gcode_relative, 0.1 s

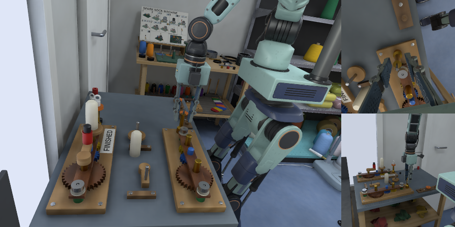R 379 152 92, 0 0 -100, -100 4 0, 35. Base. Camera 572 824 447, -19 -87 -46, -98 14 15

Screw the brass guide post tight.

G91 G1 X-0.1 Y0.0 Z-0.7 A0.0 B-0.1 C8.8 S34.9
